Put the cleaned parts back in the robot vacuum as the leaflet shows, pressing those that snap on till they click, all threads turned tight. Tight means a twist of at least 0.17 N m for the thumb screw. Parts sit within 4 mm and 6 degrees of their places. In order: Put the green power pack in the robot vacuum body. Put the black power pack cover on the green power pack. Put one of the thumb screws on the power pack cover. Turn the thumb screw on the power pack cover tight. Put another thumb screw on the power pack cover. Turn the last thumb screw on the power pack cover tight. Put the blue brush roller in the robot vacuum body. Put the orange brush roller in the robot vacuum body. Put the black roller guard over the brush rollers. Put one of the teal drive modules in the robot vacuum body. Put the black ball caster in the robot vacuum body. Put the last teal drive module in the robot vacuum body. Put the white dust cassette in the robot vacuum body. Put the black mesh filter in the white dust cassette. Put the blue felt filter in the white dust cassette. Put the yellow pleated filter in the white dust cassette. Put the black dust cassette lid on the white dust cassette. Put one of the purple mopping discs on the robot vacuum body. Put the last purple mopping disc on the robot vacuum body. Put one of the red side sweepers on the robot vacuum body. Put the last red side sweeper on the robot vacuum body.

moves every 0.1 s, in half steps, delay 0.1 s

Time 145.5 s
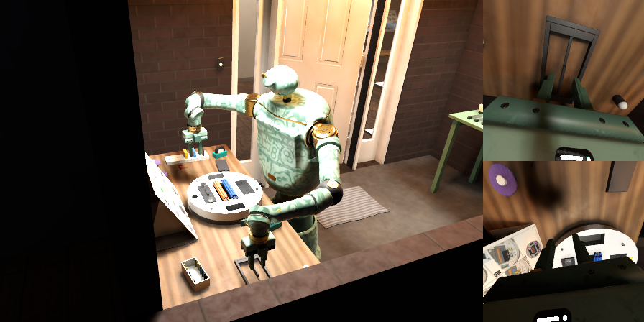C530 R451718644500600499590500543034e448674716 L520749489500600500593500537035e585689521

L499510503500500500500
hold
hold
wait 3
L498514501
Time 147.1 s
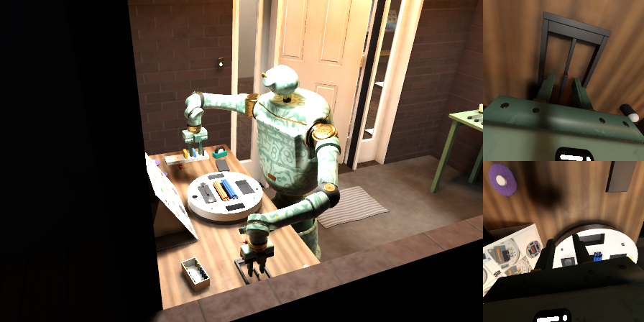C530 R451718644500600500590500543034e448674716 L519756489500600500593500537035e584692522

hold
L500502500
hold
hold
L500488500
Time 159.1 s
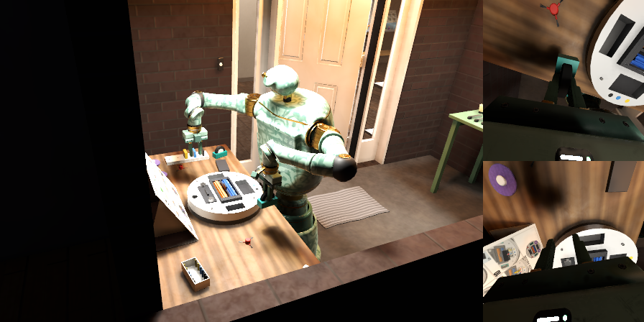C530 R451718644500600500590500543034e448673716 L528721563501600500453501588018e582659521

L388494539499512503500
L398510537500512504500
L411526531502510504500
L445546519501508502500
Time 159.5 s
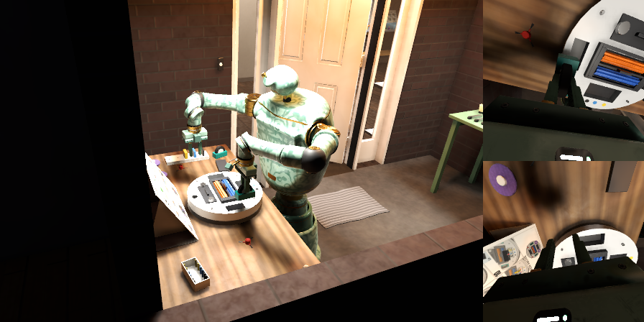C530 R451718644500600500590500543034e448673716 L506720571501600500461500592018e560659528

L477556508
L496550502499502503500
L502536499
L502520499
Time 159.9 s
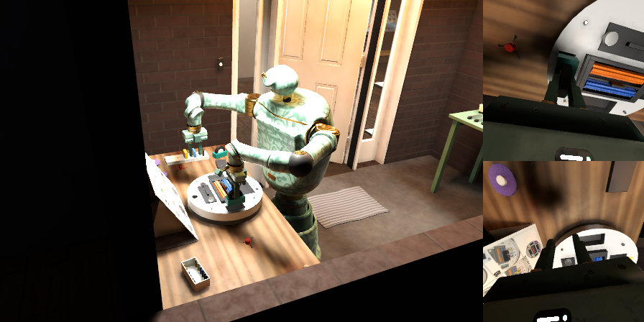C530 R451718644500600500590500543034e448673716 L500730573500600500464500593018e557666529

hold
hold
hold
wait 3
L503510501
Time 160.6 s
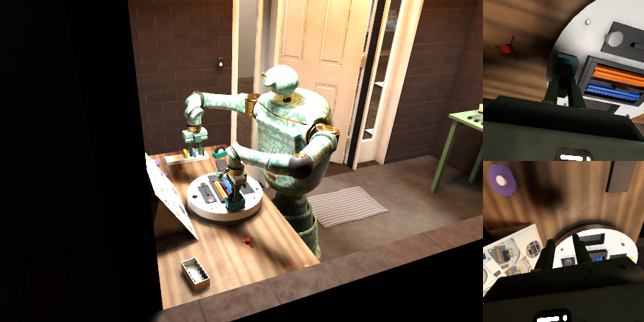C530 R451718644500600500590500543034e448673716 L500732572500600500464500593018e557666529

L503518501500502500500
L503518501
L503516501
L503518501
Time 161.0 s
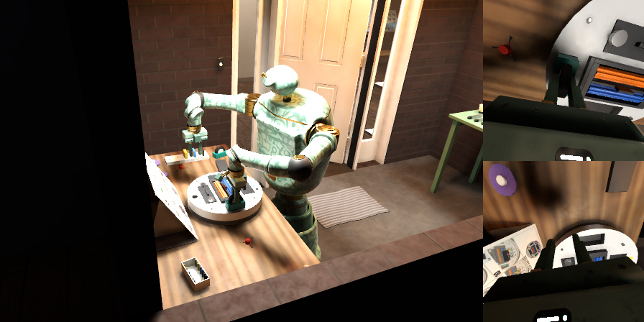C530 R451718644500600500590500543034e448673716 L501735573500600500464500593018e557669529

L501518502
L500512500
hold
hold
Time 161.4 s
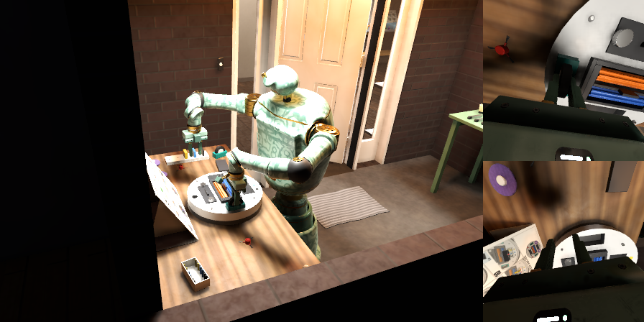C530 R451718644500600499590500543034e448673716 L500738573500600500464500593018e557670529

L502516499
L502530499
L502534499
L503532501
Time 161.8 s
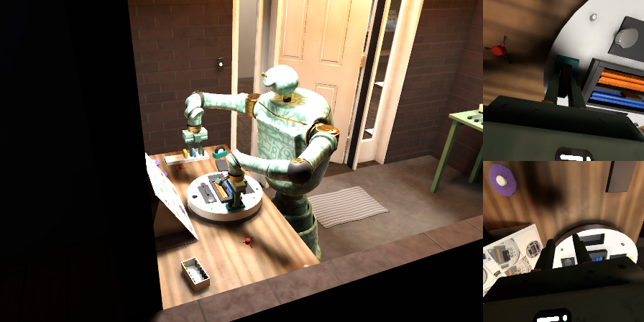C530 R451718644500600499590500543034e448673716 L500741573500600500464500593018e557672529

L502530499
L502522499
hold
L503520501
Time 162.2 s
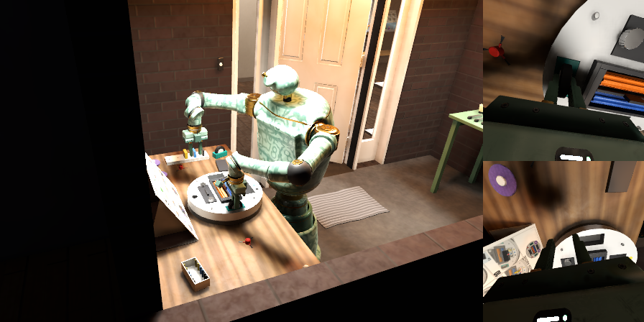C530 R451718644500600499590500543034e448673716 L500742573500600500464500593018e556673529

L503510501
L503500501
R500500500 L503498501
hold
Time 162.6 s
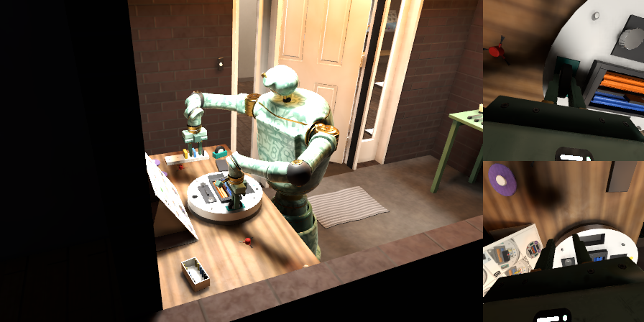C530 R451719644500600500590500543034e448674716 L500742573500600500464500593018e556673529

hold
hold
L503498501500500500518
hold
hold
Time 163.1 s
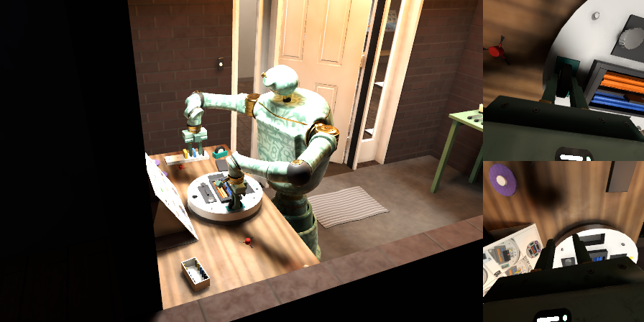C530 R451718644500600499590500543034e448673716 L501742573500600500464500593036e557673529

hold
hold
L500502500
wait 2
L500480500500500500510
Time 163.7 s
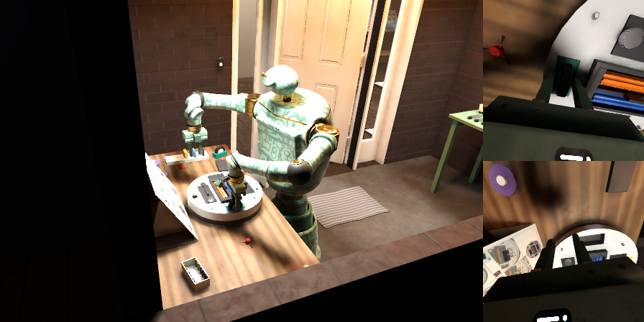C530 R451718644500600500590500543034e448673716 L501742573500600500464500593036e556673529

L504454498
L513432485
L528430469
L548450442
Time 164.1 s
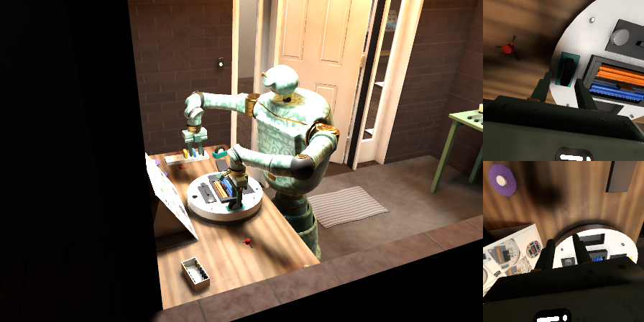C530 R451718644500600499590500543034e448673716 L503729569500600500464500593046e561664527

L566478419
L576496407
L579504405
L579506405
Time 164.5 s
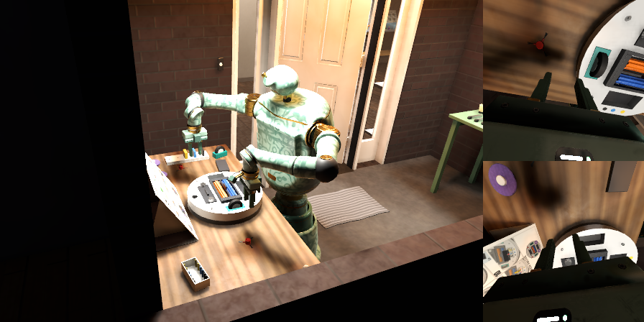C530 R451718644500600499590500543034e448673716 L518726551499600500464500593046e584664520

L579506405
L579506405
L579506405
L579506405
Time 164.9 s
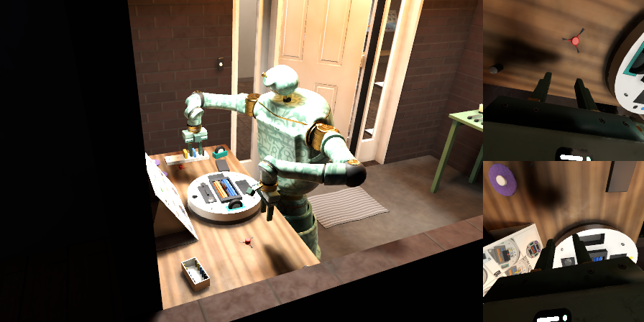C530 R451718644500600499590500543034e448673716 L535726531499600500464499593046e607668520

L579506405
L579506405
L579506405
L578512406
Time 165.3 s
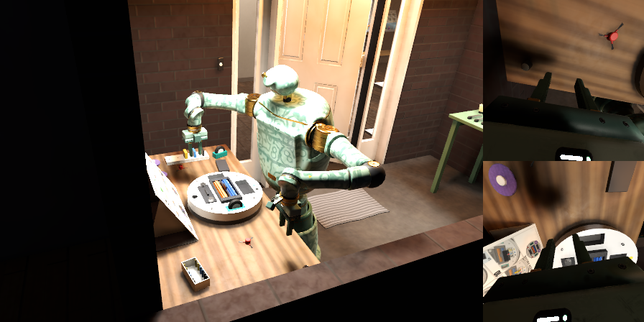C530 R451718644500600499590500543034e448673716 L551727511499600500464499593046e623670524

L575524410
L562546425
L547564445
L528570469
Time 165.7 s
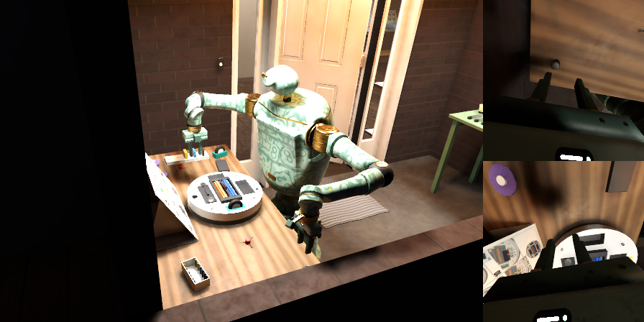C530 R451718644500600499590500543034e448673716 L564736495499600501464499593046e629672527

L514566487
L503552496
L502536499
L501520502
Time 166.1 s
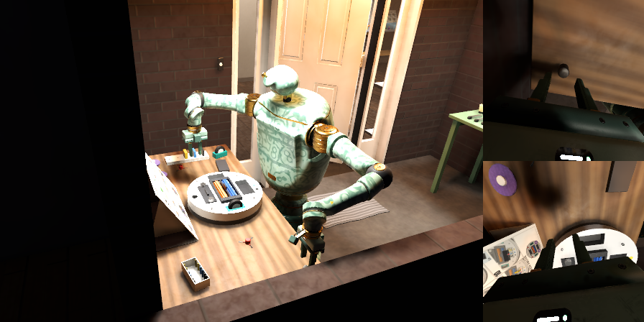C530 R451718644500600500590500543034e448673716 L566746493500600500464500593046e628674526

hold
hold
hold
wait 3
L500512500
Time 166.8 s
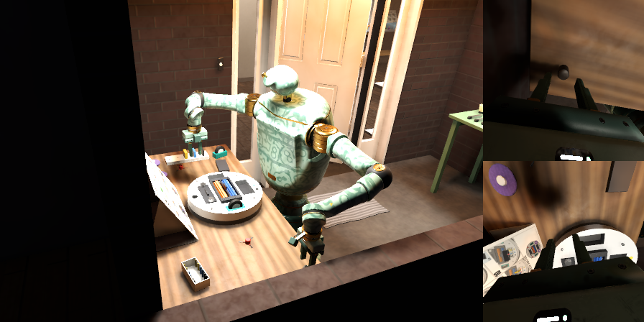C530 R451718644500600500590500543034e448673716 L566747494500600500464500593046e628674526

L499524498
L499530498
L500530500
L501524502
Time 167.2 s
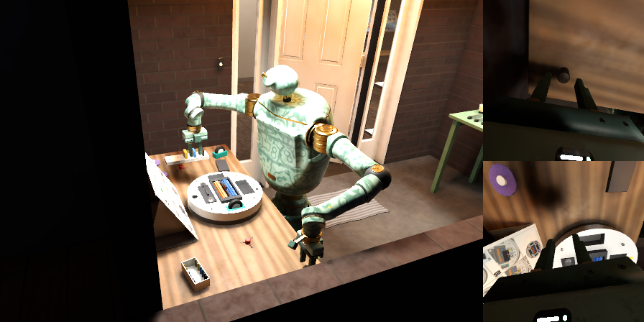C530 R451718644500600500590500543034e448673716 L566752493500600500464500593046e626675525

L501518502
hold
hold
hold
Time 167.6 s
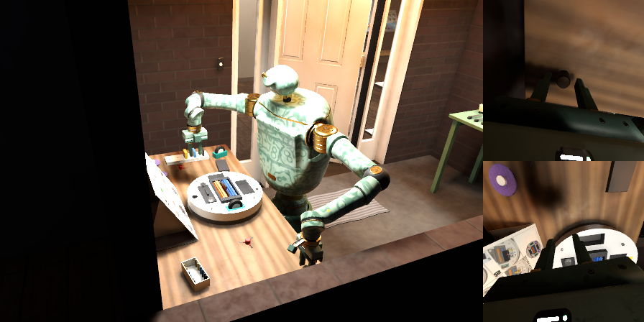C530 R451718644500600500590500543034e448673716 L566755493500600500464500593046e626675525

hold
L502502499500500500460
L502502499500500500460
L500502500500500500466
hold
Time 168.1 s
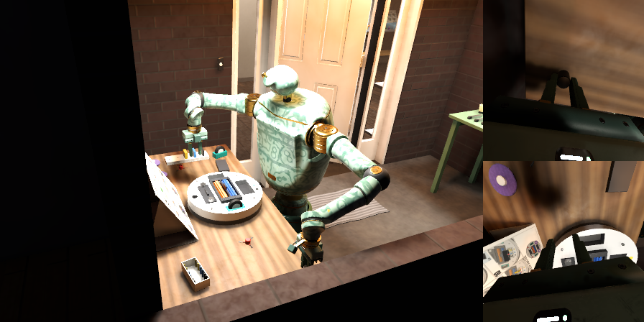C530 R451718644500600500590500543034e448673716 L566755493500600500464500593024e626675525

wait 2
L501488502
L501472502
L500456500
L498444501
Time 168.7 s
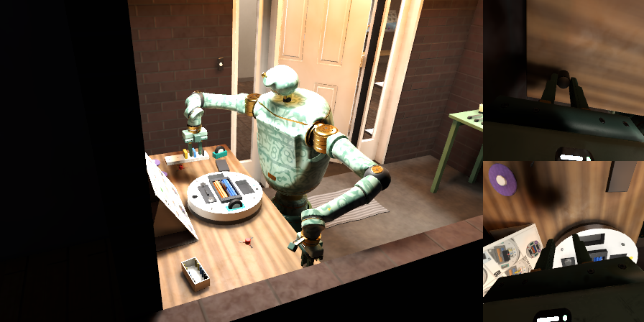C530 R451718644500600500590500543034e448673716 L566751493500600500464500593024e628674526

L494430505
L484422514
L460426532
L435440550
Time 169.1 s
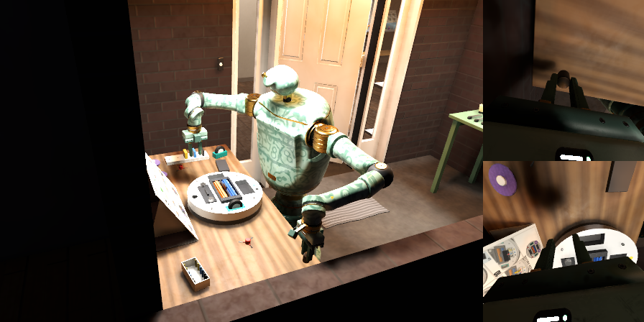C530 R451718644500600500590500543034e448673716 L563735495499600499464500593024e628672526

L415462564e445482477
L407482570e429484476
L406490573e424488478
L405496575
